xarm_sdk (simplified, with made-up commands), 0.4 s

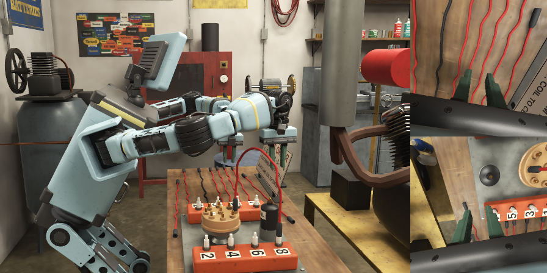R 610 -335 1048, 2 -2 -100, -100 -8 -2, 25. L 518 115 933, -3 1 -100, 100 7 -3, 25. Base. Camera 270 -1486 1407, 9 97 -22, 100 -9 -1
right.set_servo_cartesian([610.0, -334.7, 1048.0, -178.8, -1.5, -85.2])
right.set_gripper_position(191)
left.set_servo_cartesian([518.2, 115.4, 933.5, -178.3, -0.6, 94.0])
left.set_gripper_position(196)
base.move(0.0, 0.0, 0.0)

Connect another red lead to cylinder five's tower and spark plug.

right.set_servo_cartesian([623.8, -302.7, 993.9, -178.9, -12.9, -84.3])
left.set_servo_cartesian([547.3, 144.9, 911.3, -178.2, -12.5, 95.0])
